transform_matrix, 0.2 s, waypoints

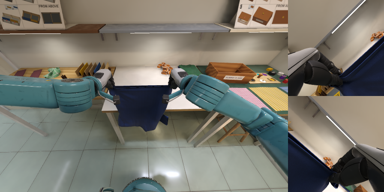R 501 -134 1054, 45 0 -89, 89 0 45, 0, tips 13 42 125, 22 50 126, 2 52 126. L 500 143 1053, 45 1 -89, -89 0 -45, 0, tips 13 -45 125, 23 -52 126, 1 -50 127. Base. Head -1 46. Camera 158 -1 1340, 70 -1 -72, -2 -100 0
right matrix: -0.003 0.895 0.447 0.501 1.000 0.004 0.000 -0.134 -0.002 0.447 -0.895 1.054; gripper: 0.000; thumb: 0.013 0.042 0.125; index: 0.022 0.050 0.126; middle: 0.002 0.052 0.126
left matrix: 0.004 -0.894 0.448 0.500 -1.000 -0.002 0.005 0.143 -0.004 -0.448 -0.894 1.053; gripper: 0.000; thumb: 0.013 -0.045 0.125; index: 0.023 -0.052 0.126; middle: 0.001 -0.050 0.127
base: 0.000 0.000 0.000
head: -0.017 0.801

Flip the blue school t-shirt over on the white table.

right matrix: -0.003 0.901 0.434 0.506 1.000 0.004 0.000 -0.134 -0.002 0.434 -0.901 1.018; thumb: 0.019 0.075 0.108; index: 0.019 0.028 0.114; middle: 0.005 0.040 0.119
left matrix: 0.004 -0.899 0.437 0.505 -1.000 -0.002 0.005 0.143 -0.004 -0.437 -0.899 1.019; thumb: 0.019 -0.079 0.108; index: 0.018 -0.027 0.114; middle: 0.005 -0.037 0.119
